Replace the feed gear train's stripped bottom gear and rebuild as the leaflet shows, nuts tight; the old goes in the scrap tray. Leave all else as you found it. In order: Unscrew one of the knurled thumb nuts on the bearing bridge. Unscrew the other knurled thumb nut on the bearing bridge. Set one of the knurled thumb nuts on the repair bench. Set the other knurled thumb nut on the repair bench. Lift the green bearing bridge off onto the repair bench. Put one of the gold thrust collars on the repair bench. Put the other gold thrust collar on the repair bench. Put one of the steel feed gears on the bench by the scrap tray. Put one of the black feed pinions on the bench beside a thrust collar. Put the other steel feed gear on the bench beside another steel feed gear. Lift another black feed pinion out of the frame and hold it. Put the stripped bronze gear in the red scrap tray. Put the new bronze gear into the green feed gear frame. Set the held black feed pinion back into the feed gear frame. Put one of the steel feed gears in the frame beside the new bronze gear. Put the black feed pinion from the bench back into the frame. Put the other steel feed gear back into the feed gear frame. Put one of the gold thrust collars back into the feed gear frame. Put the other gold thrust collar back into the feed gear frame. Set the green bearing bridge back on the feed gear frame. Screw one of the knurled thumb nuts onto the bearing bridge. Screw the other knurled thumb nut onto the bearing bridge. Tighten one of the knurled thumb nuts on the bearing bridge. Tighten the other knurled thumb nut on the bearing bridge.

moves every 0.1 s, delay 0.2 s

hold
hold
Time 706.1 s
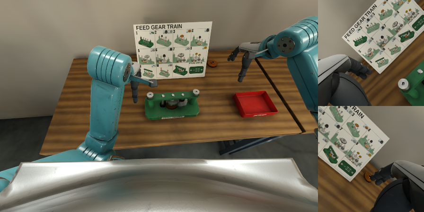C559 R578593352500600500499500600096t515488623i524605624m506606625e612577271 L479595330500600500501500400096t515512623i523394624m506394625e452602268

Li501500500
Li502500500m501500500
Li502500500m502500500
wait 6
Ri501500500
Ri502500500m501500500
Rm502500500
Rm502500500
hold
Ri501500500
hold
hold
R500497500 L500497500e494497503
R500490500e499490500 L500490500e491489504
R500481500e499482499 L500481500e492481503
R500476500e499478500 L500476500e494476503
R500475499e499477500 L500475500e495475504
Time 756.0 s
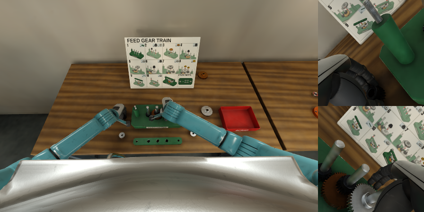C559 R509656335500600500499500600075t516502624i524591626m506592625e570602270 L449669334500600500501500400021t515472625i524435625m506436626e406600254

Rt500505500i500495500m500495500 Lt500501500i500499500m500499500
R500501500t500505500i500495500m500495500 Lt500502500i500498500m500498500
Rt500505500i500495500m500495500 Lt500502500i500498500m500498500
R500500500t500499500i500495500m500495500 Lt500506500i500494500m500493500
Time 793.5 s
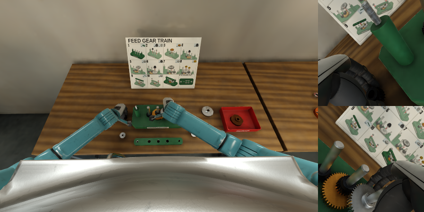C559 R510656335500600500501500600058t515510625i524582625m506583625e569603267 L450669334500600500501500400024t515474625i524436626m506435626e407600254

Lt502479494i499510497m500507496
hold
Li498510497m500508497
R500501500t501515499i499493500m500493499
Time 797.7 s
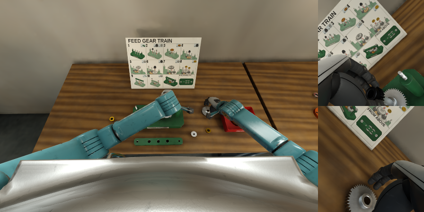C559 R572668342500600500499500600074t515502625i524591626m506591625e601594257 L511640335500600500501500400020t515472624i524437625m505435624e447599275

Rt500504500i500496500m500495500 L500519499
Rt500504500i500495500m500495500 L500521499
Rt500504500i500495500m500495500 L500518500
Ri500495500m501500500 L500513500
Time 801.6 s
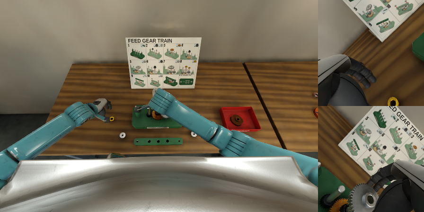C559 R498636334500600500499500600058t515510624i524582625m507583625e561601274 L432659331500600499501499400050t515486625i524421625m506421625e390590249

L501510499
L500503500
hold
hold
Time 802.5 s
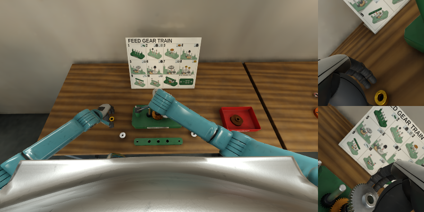C559 R498638335500600500499500600058t515510624i524582625m506583625e561601273 L432667332500600500501500400041t515481625i524425625m506424625e395594249

R500513500 Lt500495499i500505500m500504500
R500518500i500492499m500491498 Lt500495500i500505500m500504500
R500522500 Li500505500m500504500
R500518500t500517499 Lt500497500i500505500m500504500
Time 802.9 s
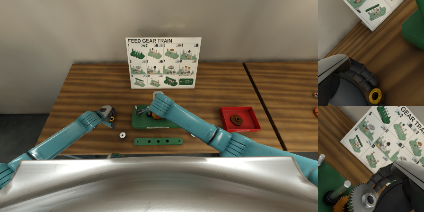C559 R498643335500600500499500600058t516509624i524582625m506582625e561602271 L432669332500600500501500400033t515477624i524429625m506428625e396595250

R500512500e500500501 Lt500496500i500505500m500504500
Lt500496500i500505500m500504500
Lt500495500i500506500m500504500
Lt500494500i500506500m500504501
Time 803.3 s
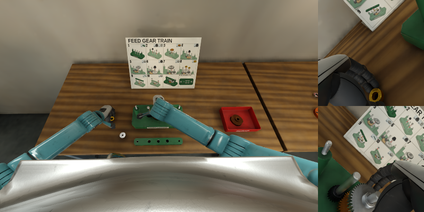C559 R498650335500600500499500600058t515509625i524582625m506582625e561602271 L432669332500600500501500400025t515475625i524435626m506433625e396595250

Lt500498499i500502499m500499500
Lt501491498i499503499m500502499
Lt501485496i498506498m500505498
Lt502482495i498508497m500507497
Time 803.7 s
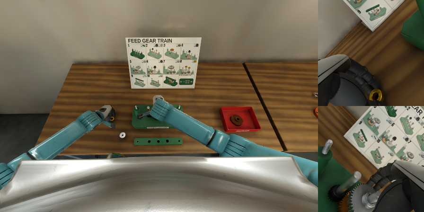C559 R498650335500600500499500600058t515509625i524582625m506582625e561602271 L432669332500600500501500400022t515473625i524438626m506435625e396594250

hold
R500501500t500513499i499495500m500494499 L499502499t502483495i499509497m499508497
Rt500504500i500498500m500498500 L499497499e496496502
Rt500499500i500501500m500501500 L499489500
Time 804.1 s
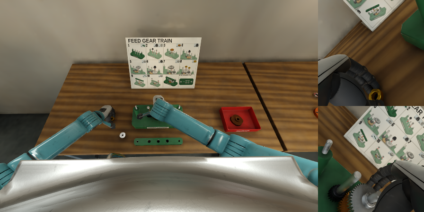C559 R498650335500600500499500600058t515509625i524582625m506582625e561602271 L432669332500600500501500400020t515472624i524438625m506435625e396595250

Rt500499500i500501500m500501500 L500474501
Rt500499500i500502500m500502500 L501461500
R500495500t500498500i500503500m500502500 L500452499
R500486500t500495500i500506500m500506500 L500448500
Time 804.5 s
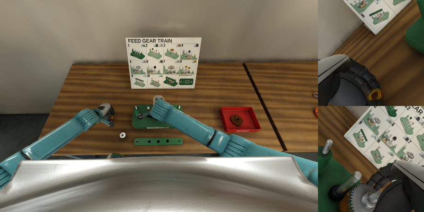C559 R498651335500600500499500600063t515507625i524584625m506585625e561602271 L432657332500600500501500400020t515472624i524438625m506435625e391591250

R500474500t500496500 L503447501
R501465500 L509450501
R506463499 L521460501
R512467497 L534473502e515509520
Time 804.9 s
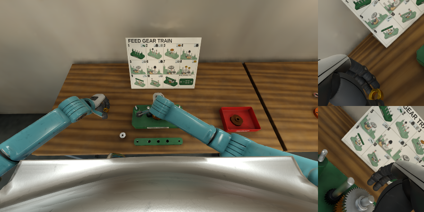C559 R498639334500600500499500600072t515503625i524590625m506590625e561601272 L435635332500600500501500400020t515472624i524438625m506435625e386585252

R526478493 L548486503
R540490488e537500491 L556495503
R551498485e548499484 L560499503
R556500483e552496478 L560500503
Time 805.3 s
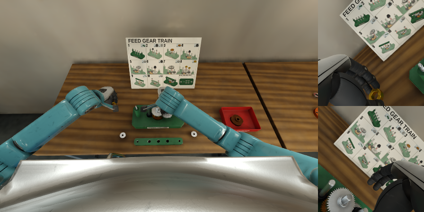C559 R509631331500600501499499600072t515503625i524590625m506590625e571601271 L452630332500600500501500400020t515472624i524438625m506435625e397592261

R558500482e554491474 L559500503
R558500482e555485473 L559500503
R558501483e554479472 L558500503
R558501483e553472470 L555501502
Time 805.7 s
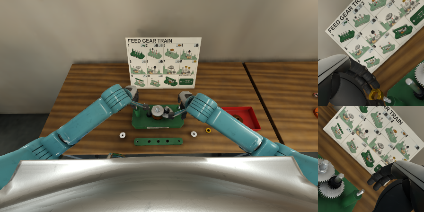C559 R536631323500600501499499600072t515503625i524590625m506590625e594597260 L481630334500600500501500400020t515472624i524438625m506435625e418599270

R558501483e552464470 L545506502
R555503483e548459471 L532512501
R546512485e536463475 L517514501
R535524489e522475480 L507513500t501484496
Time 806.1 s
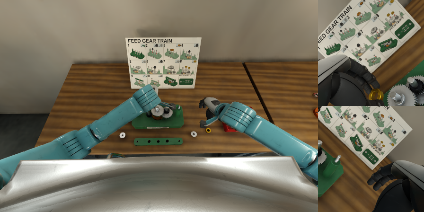C559 R557631316500600500499500600072t515503625i524590625m506590625e616583247 L497633334499600499501499400020t515472624i524438625m506435625e434600274

R521540493e504495485 L501508500
R509551496e491513489
R503552498e484521492
R501546498e484520494
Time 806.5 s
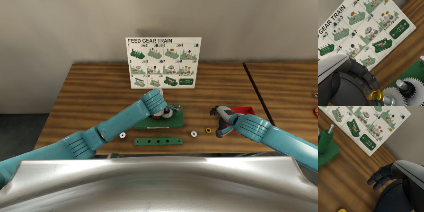C559 R567649313500600500499500600072t515503625i524590625m506590625e620579240 L499636335500600500501500400020t515472624i524439625m506436625e436600274

R500533499e487514497 L500500500
R500520500
R500509500
hold
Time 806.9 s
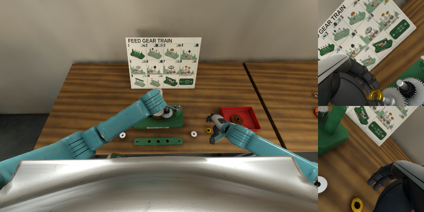C559 R567662313500600500499500600072t515503625i524590625m506590625e614585239 L499636335500600500501500400020t515472624i524439625m506436625e436600274

hold
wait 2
R500507501t500502500i499496500m500497500 L501504500
R500514501t500504500i499493500m500495500 L501508500
R500517501t500504500 L501510500
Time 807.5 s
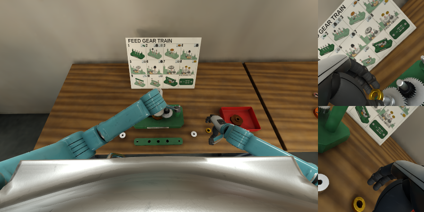C559 R567663313500600500499500600072t515503625i524589625m506590625e613586238 L499637335500600500501500400020t515472624i524439625m506436625e436600273

R500515501t500504500i500494500m500495500 L500510500
R501509501t500504500i500495500m500495500 L500512500
Rt500504500i500495500m500495500 L500513500
R500502499t500504500i500495500m500495500 L500511500
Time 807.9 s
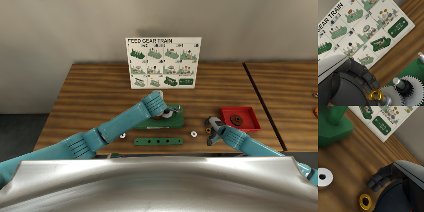C559 R567669313500600500499500600061t516507625i523582625m506584625e611589238 L499641335500600500501500400020t515472624i524439625m506436625e436601272

R500502499t500504500i500495500m500495500 L500509500
Rt500504500i500495500m500495500 L500506500
Rt500505500i500496500m500496500
Rt500505500i500496500m500496500
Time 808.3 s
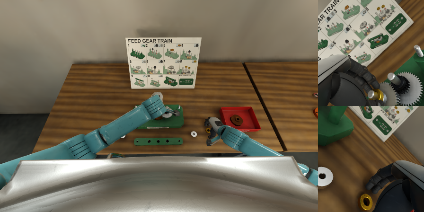C559 R567669313500600500499500600052t515510625i523576625m506579625e611589239 L499645335500600500501500400020t515472624i524439625m506436625e436601271

Rt500505500i500496500m500496500
Rt500505500i500496500m500496500
Rt500505500i500496500m500496500
Rt500506500i500496500m500496500
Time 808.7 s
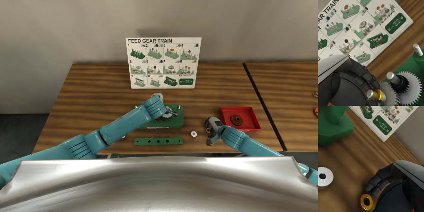C559 R567669313500600500499500600045t515513625i524572625m506574625e611589239 L499645335500600500501500400020t514472624i524439625m506436625e437601271

Rt500506500i500496500m500496500
Rt500506500i500496500m500496500
Rt500506499i500496500m500496500
Rt500507499i500496500m500496500
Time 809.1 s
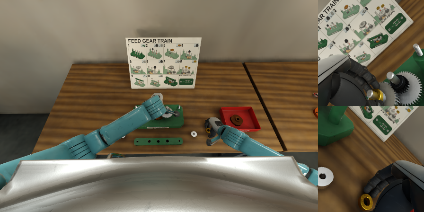C559 R567669313500600500499500600037t515516625i524567625m506568625e611589239 L499645335500600500501500400020t514472624i524439625m506436625e437601271

Rt500507500i500495500m501496500
Rm501496500
Rt500504500i500495500m500496500
Rt500505500i500495500m500496500
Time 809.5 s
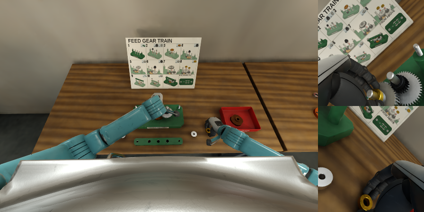C559 R567669314500600500499500600025t515523624i524562625m507564625e611589239 L499645335500600500501500400020t514472624i524439625m506436625e436601271

Rt500504499i500499499m500499499
Rt501510498i499497499m500497499
Rt501516496i499494497m499495497
R501501499t502517496i499493497m499494497 Lt502488497i498507498m500506498
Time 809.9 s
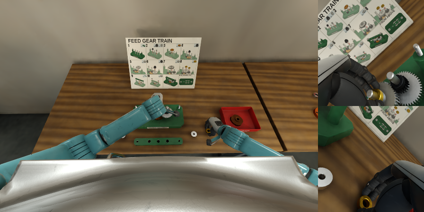C559 R567669313500600500499500600023t515524624i524561625m507562625e611589239 L499645335500600500501500400020t514472624i524439625m506436625e436601271

R501495499i499491497m499492497 Lt501496499i499502499m500502499
R500486500 Lt500501500i500499500m500499500
R500471501t501515496 Lt500501500
R500458500 L500500500t500501500i500498500m500498500
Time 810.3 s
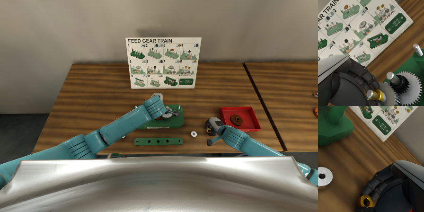C559 R567666313500600500499500600020t515526624i524560625m506562625e612588238 L499645335500600500501500400022t514473624i524438625m506435625e436601271

R500449500 L500495500t500502500i500498500m500497500
R499444501e520475509 L500487500t500505500i500492500m500494500
R494446502e515480513 L499476499t501510500i500487500m500489500
R486451505e505492515 L496468497t501514500i500483500m500485500
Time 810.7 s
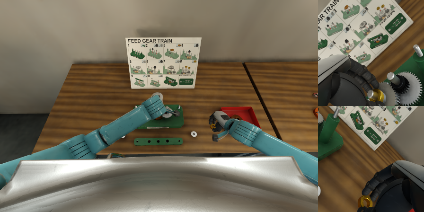C559 R567646313500600500499500600020t515526624i524560625m506562625e620579240 L499643334500600500501500400028t514476625i524434625m506431625e436601272

R472465510e488514520 L489472491t501513500i500485500m500486500
R458479515 L480481483m501492500
R448491519 L468491474e467503484
R443497521 L460497467e458502476
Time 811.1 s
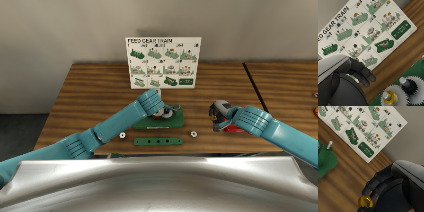C559 R554630318500600500499500600020t515526624i524560625m506562625e616583248 L493631329500600500500500400060t515491625i524415625m506415625e432601271

R440500522 L457503463e455500469
R440500521 L460507463e457498466
R441499521 L470518464e465497466
R444500520 L482531466e475498467
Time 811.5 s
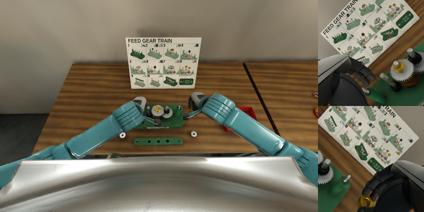C559 R532630327500600500499500600020t515526624i524560625m506562625e593597263 L477632316500600500500500400061t515491625i524415625m507415625e413601259

R454505517 L492542468e485499469
R466511512 L498547470
R481514507 L501546477
R492514503 L501541485
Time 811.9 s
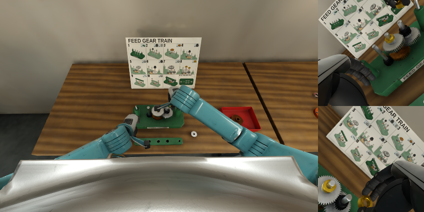C559 R511633334500600500499500600020t515526624i524560625m506562625e574600272 L472651301500600500501500400061t515491625i524415625m507415625e406601246

R498509501 L500530492
R500504500 L500519497
L500509500
hold
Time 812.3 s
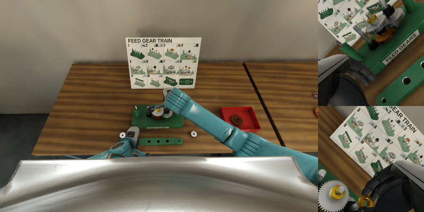C559 R510636335500600500499500600020t515526624i524560625m506562625e572601272 L472662298500600500501500400061t515491625i524415625m507415625e407602241

hold
hold
R499504500
R499508501
R499510501
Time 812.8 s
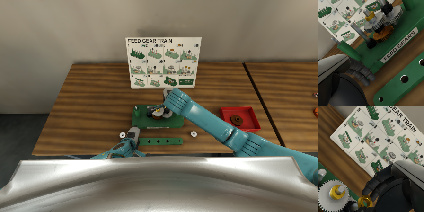C559 R510637335500600500499500600020t515526624i524560625m506562625e572601271 L472662298500600500501500400061t515491625i524415625m507415625e407602241

R499510501
R500512500
R500513500
R500512500
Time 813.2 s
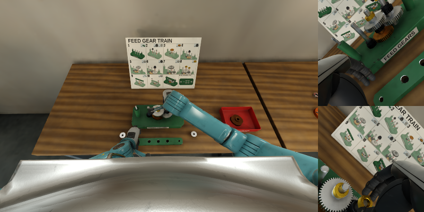C559 R510642335500600500499500600020t515526624i524560625m506562625e571601270 L472662298500600500501500400061t515491625i524415625m507415625e407602241

R500509500
R500505500
R500502500
hold
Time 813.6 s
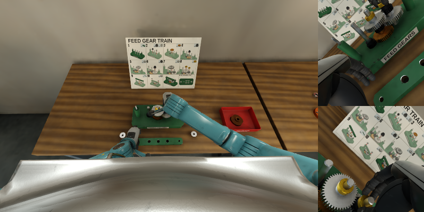C559 R509645335500600500499500600020t515526624i524560625m506562625e571602269 L472662298500600500501500400061t515491625i524415625m507415625e407602241

hold
Rt500508499i499496499m500496499
R500500500t499500500i500499500m500499500
Rt500499500i500501500m500501500
Rt500499500i500502500m500502500
R500495500t500499500i500502500m500502500
R500487499t500498500i500503500m500503500
R501474499t500492500i500512500m500511500e503496507
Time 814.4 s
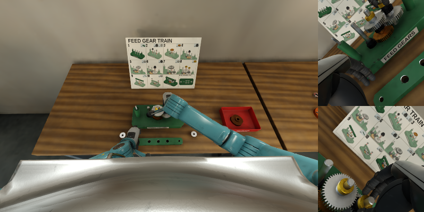C559 R509643335500600500499500600025t515524624i525563625m506564625e571602269 L472662298500600500501500400061t515491625i524415625m507415625e407602241

R504467496t501487500i500517500m500516500e505495508
R510472486t501484500i499519500m500518500e511498500
R517483474t500490500m501512500
R525493462t500496500
